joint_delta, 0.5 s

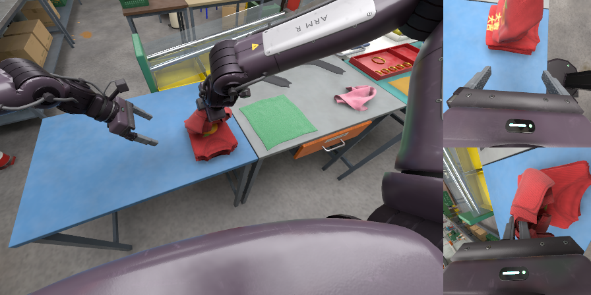R joints 125 23 -126 112 -49 -17 76, 569 -62 213, 63 10 -77, -76 -12 -64, 8. L joints 115 52 -123 101 -41 29 68, 532 137 190, 9 -57 -82, -99 -15 0, 110. Torso joints 723. Base. Camera 126 -15 622, 54 -12 -83, -22 -98 0

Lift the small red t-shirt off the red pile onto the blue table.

R504453535321456696415499 L500500500501500500500500 B500500500
